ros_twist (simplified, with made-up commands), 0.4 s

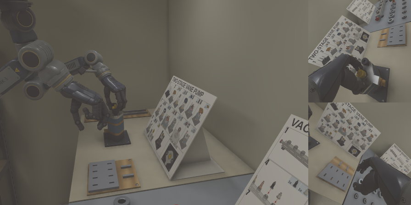R 347 -253 1051, 0 0 -100, 100 0 0, 36, tips 15 21 124, 23 72 125, 6 73 125, -10 40 66, -21 39 60. L 440 90 997, 2 -2 -100, -70 71 -3, 35, tips 15 -22 125, 24 -71 125, 6 -72 125, -10 -41 65, -22 -39 59. Base. Camera 379 -959 1308, 21 94 -27, 97 -22 -2

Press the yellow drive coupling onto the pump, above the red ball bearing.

right_twist: {linear: {x: -0.001, y: 0.000, z: 0.000}, angular: {x: 0.00, y: 0.00, z: 0.00}}
right_gripper: {position: 0.036}
right_thumb: {thumb_x: 0.000, thumb_y: 0.000, thumb_z: 0.000}
right_index: {index_x: 0.000, index_y: 0.000, index_z: 0.000}
right_middle: {middle_x: 0.000, middle_y: 0.000, middle_z: 0.000}
right_ring: {ring_x: 0.000, ring_y: 0.000, ring_z: 0.000}
right_little: {little_x: 0.000, little_y: 0.000, little_z: 0.000}
left_twist: {linear: {x: 0.002, y: -0.002, z: 0.057}, angular: {x: 0.02, y: 0.03, z: 0.00}}
left_gripper: {position: 0.035}
left_thumb: {thumb_x: 0.000, thumb_y: 0.000, thumb_z: 0.000}
left_index: {index_x: 0.000, index_y: 0.000, index_z: 0.000}
left_middle: {middle_x: 0.000, middle_y: 0.000, middle_z: 0.000}
left_ring: {ring_x: 0.000, ring_y: 0.000, ring_z: 0.000}
left_little: {little_x: 0.000, little_y: 0.000, little_z: 0.000}
cmd_vel: {linear: {x: 0.000, y: 0.000}, angular: {z: 0.000}}
